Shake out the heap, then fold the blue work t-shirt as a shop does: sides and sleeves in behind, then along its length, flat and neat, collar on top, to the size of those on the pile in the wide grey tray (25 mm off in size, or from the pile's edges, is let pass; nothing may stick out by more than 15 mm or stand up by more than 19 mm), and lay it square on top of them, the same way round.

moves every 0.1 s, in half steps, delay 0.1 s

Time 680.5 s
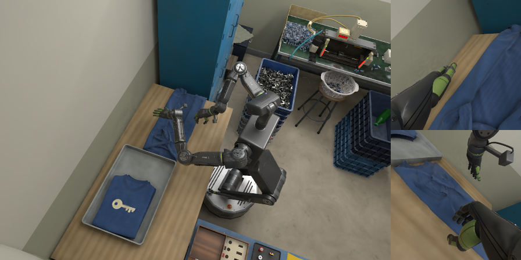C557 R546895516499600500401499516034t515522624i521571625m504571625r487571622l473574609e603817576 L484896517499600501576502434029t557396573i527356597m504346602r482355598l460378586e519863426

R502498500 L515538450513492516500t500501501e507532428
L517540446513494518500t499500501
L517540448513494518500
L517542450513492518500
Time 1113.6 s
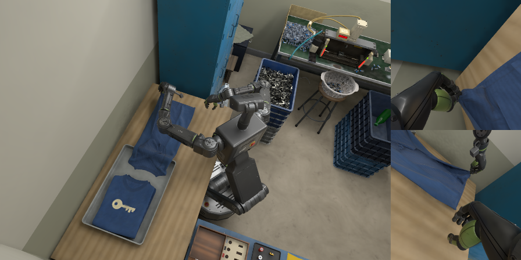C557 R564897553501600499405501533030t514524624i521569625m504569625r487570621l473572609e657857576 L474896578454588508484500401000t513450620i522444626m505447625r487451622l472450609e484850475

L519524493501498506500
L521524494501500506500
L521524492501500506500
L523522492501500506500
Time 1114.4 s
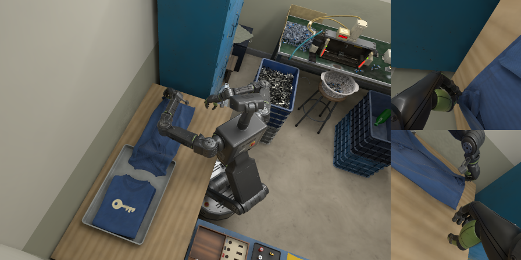C557 R564897553501600499405501533030t514524624i521569625m504569625r487570621l473572609e657857576 L483906575446583508485500401000t513450620i522444626m505447625r487451622l472450609e485856475

L519518493
L515514493500500502500
L513512494500500502500
L515514493500500502500
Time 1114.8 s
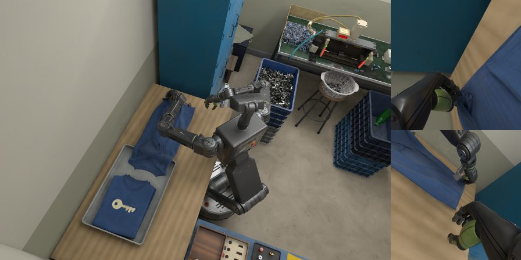C557 R564897553500600499405501533030t514524624i521569625m504569625r487570621l473572609e657857576 L487910574443582509485500401000t513450620i522444626m505447625r487451622l472450609e485858475

L515514493500500502500
L513512496
L508506497
hold
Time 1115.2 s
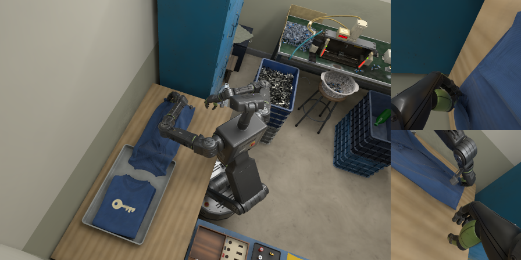C557 R564897553500600499405501533030t514524624i521569625m504569625r487570621l473572609e657857576 L490914573442581509485500401000t513450620i522444626m505447625r487451622l472450609e486860475

hold
hold
L508496497500500502500
L513492496
L517492495
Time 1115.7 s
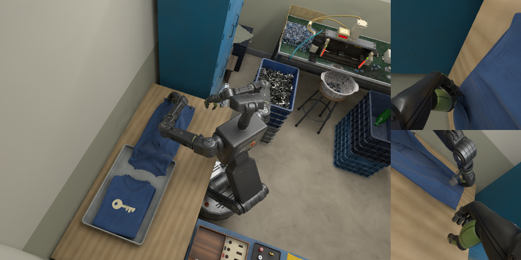C557 R564897553501600499405501533030t514524624i521569625m504569625r487570621l473572609e657857576 L491913573442581509485500401000t513450620i522444626m505447625r487451622l472450609e486860475

L515492495
L516492497
L516492497
L515494495
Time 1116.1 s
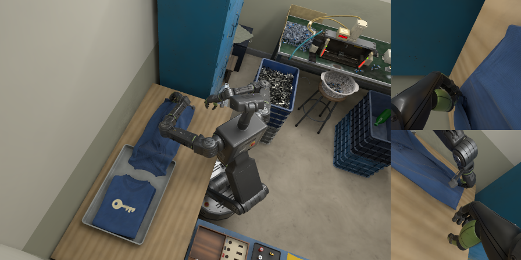C557 R564897553500600499405501533030t514524624i521569625m504569625r487570621l473572609e657857576 L494912573442581509485500401000t513450620i522444626m505447625r487451622l472450610e487860476

L515496495
L515500495
L515500495
L515500495
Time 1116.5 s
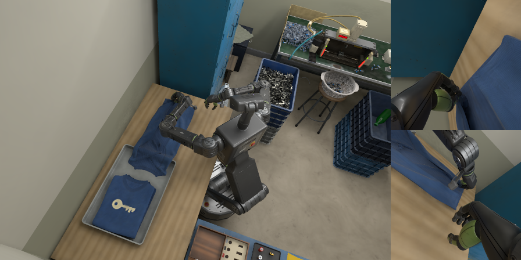C557 R564897553500600499405501533030t514524624i521569625m504569625r487570621l473572609e657857576 L497912572442581509485500401000t513450620i522444626m505447625r487451622l472450609e487861477

L513500496
L509498496
hold
hold
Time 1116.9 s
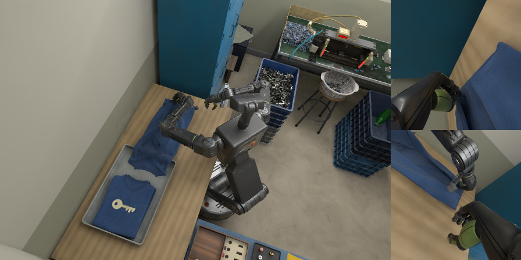C557 R564897553500600499405501533030t514524624i521569625m504569625r487570621l473572609e657857576 L500912572442581509485500401000t513450620i522444626m505447625r487451622l472450609e487861477

L500498498
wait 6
L504502497
L508506497
L509508496
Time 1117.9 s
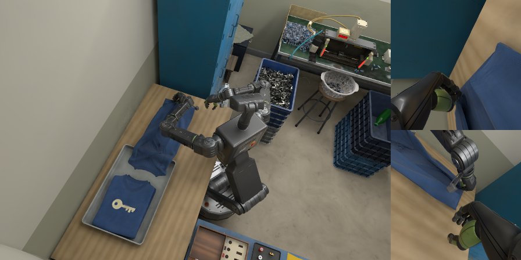C557 R564897553500600499405501533030t514524624i521569625m504569625r487570621l473572609e657857576 L500913571442581509485500401000t513450620i522444626m505447625r487451622l472450609e488862477

L508506497t505480489m500507496
L504502499t504487494i498515494m500504498r500498500l500497500
L502500502t503504501i498504498m500497500r500492500l500494500
L503498504t502516504i498496499m500492501r500491500l500489500
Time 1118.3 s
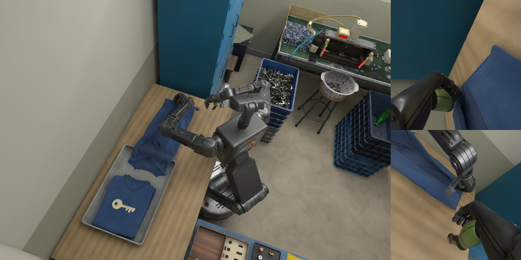C557 R564897553500600499405501533030t514524624i521569625m504569625r487570621l473572609e657857576 L501914572442581509485500401000t513450620i523444626m504447625r487449622l472447609e488863478

L503498504t502518504r500491500
L501496504t500519503i500490500m500491500r500492500l500492500e501492506
L501496504t500509501i500494500m500495500r500493500l500494500
L503498504t500508500i500492500m500493500r500491500l501492500
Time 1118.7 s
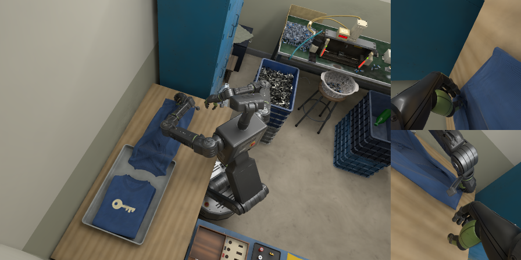C557 R564897553501600499405501533030t514524624i521569625m504569625r487570621l473572609e657857576 L502914573442581509485500401018t515470624i521437625m504437625r487438622l472436609e489862479

L503498504m500495500l500493500
L503498504t500507500i500493500m500493500r500493500l500492500
hold
L500498500
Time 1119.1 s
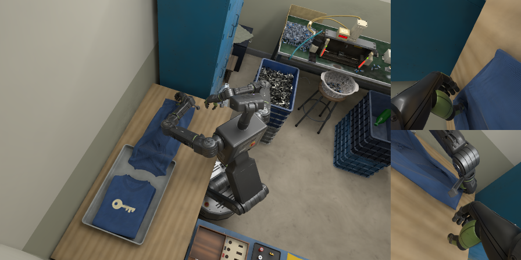C557 R564897553500600499405501533030t514524624i521569625m504569625r487570621l473572609e657857576 L502914574442581509485500401032t515477624i521429625m504429625r487429622l472427610e490862480

hold
hold
L502496498
L502486498499500494500
L500476500498500486500
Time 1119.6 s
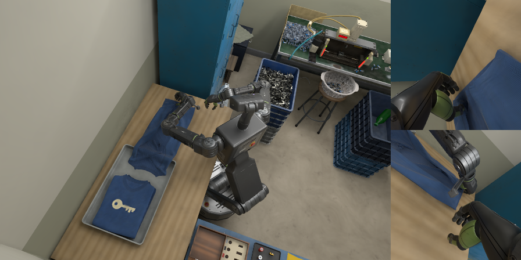C557 R564897553500600499405501533030t514524624i521569625m504569625r487570621l473572609e657857576 L503913574443582509485500401034t515478624i521429625m504429625r487428622l472426610e490861480

L500472500499500482500
L500472500498502480500
L500472500496502480500
L498470500497500482500
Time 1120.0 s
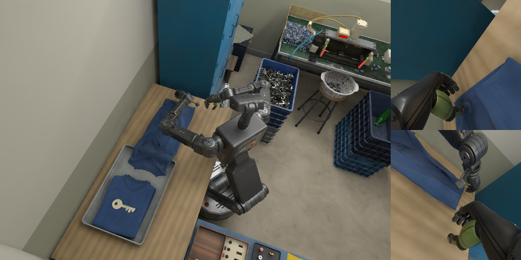C557 R564897553500600499405501533030t514524624i521569625m504569625r487570621l473572609e657857576 L503908575455589507484500401034t515478624i521428625m504429625r487428622l472426610e488858479

L502472500497500482500
L502474498497500482500
L500484498498500488500
hold
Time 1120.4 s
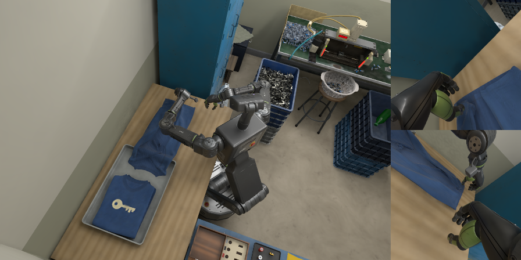C557 R564897553500600499405501533030t514524624i521569625m504569625r487570621l473572609e657857576 L503904575466594505484500401034t515478624i521428625m504429625r487428622l472426610e487856478

hold
R492492503500504500500 L501486486503488493500t500499500r500502500l500502500
R486486511500510500500 L501474471504478487500t500494499i500502500m500501500
R482482511500512500500 L498468466503474485500t500498500m500502500
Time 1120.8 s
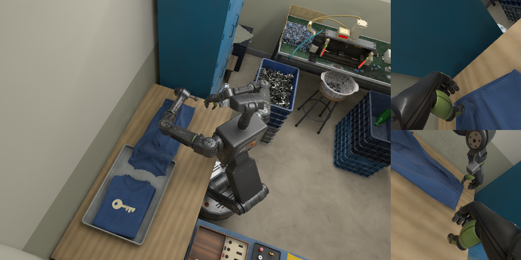C557 R562896554500600499407501536030t514524624i521569625m504569625r487570621l473572609e655857576 L504901572470595504492502400033t515476624i521429625m504429625r487430622l472428610e485856476

R482482511502512500500 L498470466501472486500t501493499i500503500
R482484511502512500500 L500470467501472486500t500502500i500499500m500500501e489488486
R482484513500512500500 L500470467501474486500t500495500i500502500m500502500
R482484513500510502500 L500470467501474484500t500503501i500500501m500501500
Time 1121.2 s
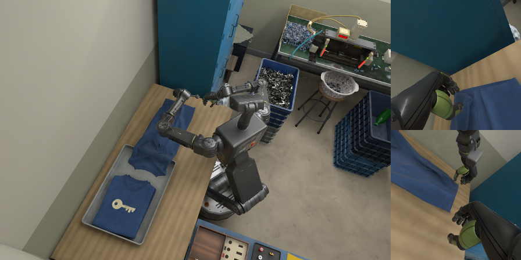C557 R558893557501600499410501544030t514524624i521569625m504569625r487570621l473572609e650856577 L504895565481598501513503401028t515473624i521430625m504430626r487430622l472428610e483854472

R484484511502510502500 L500470467501474484500
R484484511502512500500 L500470467501474486500
R482484513500512500500 L500468467503474485500
R482484513500512500500 L500470465503472483500
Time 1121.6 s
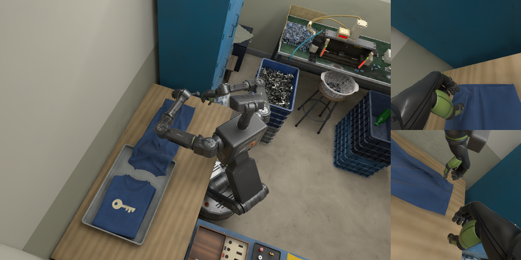C557 R554890560500600500414500552030t514524624i521569625m504569625r487570621l473572609e645855578 L505889559492600500533502405029t515475624i521431626m504431625r487430622l472428610e481853468

R484484511502510500500 L500472467501474486500i500500499
R491490506502506500500 L500482480501484492500
hold
R502498500
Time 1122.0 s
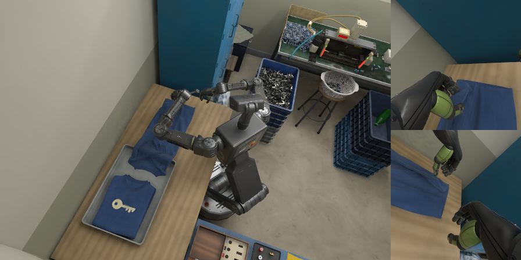C557 R552888562500600500417500556030t514524624i521569625m504569625r487570621l473572609e642854578 L504885554499600501545501411029t515475624i521431625m504431625r487430622l472428610e479853466

hold
hold
hold
B500501504
B499503516
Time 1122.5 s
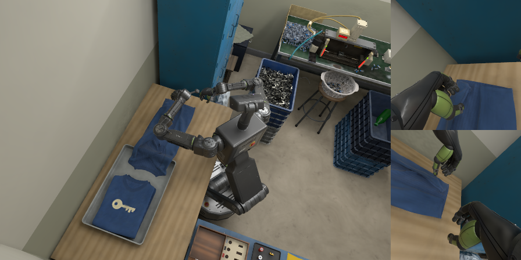C557 R552888562500600500417500556030t514524624i521569625m504569625r487570621l473572609e642854578 L505885554499600500544501410029t515475624i521431625m504431625r487430622l472428610e479853465

B498506533
R499498496500500500500 B497509549
R497496494 B496511561
B495512565
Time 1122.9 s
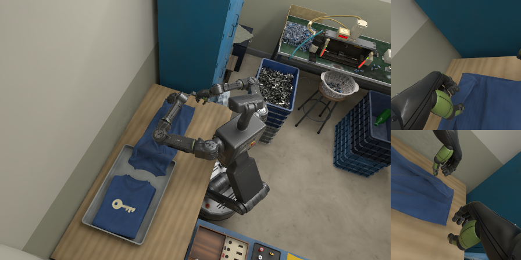C557 R539888553500600500411500546030t514524624i521569625m504569625r487570621l473572609e624854580 L493885541499600500554501416029t515475624i521431625m504431625r487430622l472428610e478853446

B495512565
B496511560
B497509549
B498506534
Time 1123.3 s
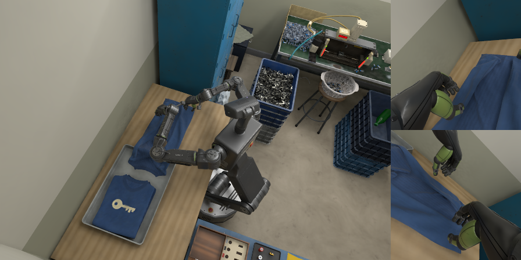C557 R520888535500600500404500528030t514524624i521569625m504569625r487570621l473572609e599854577 L477885513499600500569501428029t515475624i521431625m504431625r487430622l472428610e480853419

B499503517
L505498503 B500501507
B500500508
B500499517
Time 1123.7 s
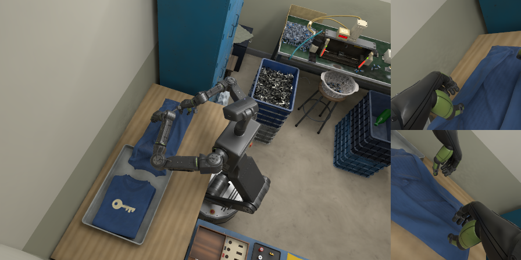C557 R515888530500600500403500524030t514524624i521569625m504569625r487570621l473572609e594854576 L474885506499600500573501431029t515475624i521431625m504431625r487430622l472428610e481853414

B500500527
B500500536
B500500544
B500500550
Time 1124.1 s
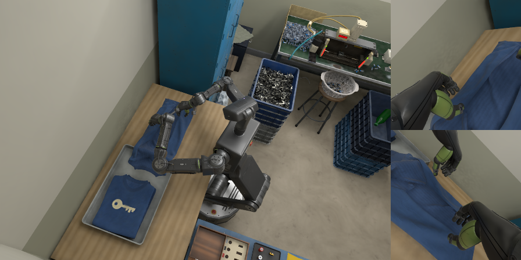C557 R509888522500600500401500515030t514524624i521569625m504569625r487570621l473572609e581854575 L469885495499600500578501438029t515475624i521431625m504431625r487430622l472428610e485853402

B500500557
B500500562
B500500568
B500500573
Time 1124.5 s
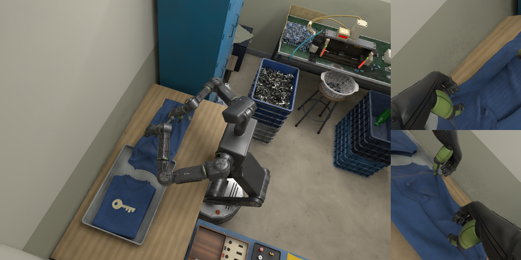C557 R497888505500600500400500497030t514524624i521569625m504569625r487570621l473572609e558854570 L463885472499600500588501453029t515475624i521431625m504431625r487430622l472428610e496853382

B500500576
B500500579
B500500582
B500500582
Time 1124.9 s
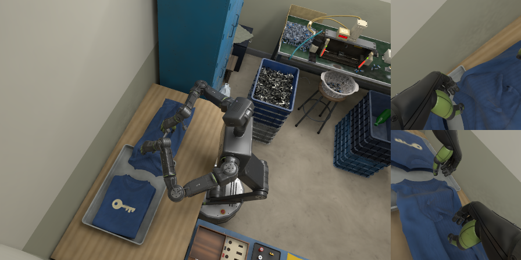C557 R488888480500600500404500474030t514524624i521569625m504569625r487570621l473572609e531854557 L462885440499600500597501475029t515475624i521431625m504431625r487430622l472428610e516853360

B500500582
B500500582
B500500580
B500500576
